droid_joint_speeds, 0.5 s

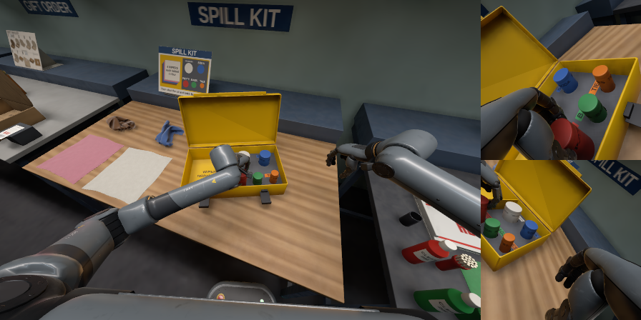R joints -2 79 -6 126 65 -55 19, 516 -332 212, 0 -1 -100, 94 34 0, 44, tips 17 16 124, 26 77 125, 6 77 125, -13 40 66. L joints 32 33 -53 109 20 -71 46, 551 20 113, 0 0 -100, -93 37 0, 40, tips 16 -16 123, 26 -73 125, 6 -72 125, -14 -43 57. Torso joints 716. Base. Head 3 48. Camera 129 4 669, 67 3 -74, 5 -100 0

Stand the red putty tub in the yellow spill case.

[0.00, 0.00, 0.00, 0.00, 0.00, 0.00, 0.00, 0.54, 0.000, 0.000, 0.000, 0.000, 0.000, 0.000, 0.000, 0.000, 0.000, 0.000, 0.000, 0.000, -0.04, -0.02, -0.04, -0.08, -0.06, 0.09, 0.00, 0.73, 0.000, 0.000, 0.000, 0.000, 0.000, 0.000, 0.000, 0.000, 0.000, 0.000, 0.000, 0.000, 0.000, 0.000, 0.000, 0.000, 0.00, 0.00]
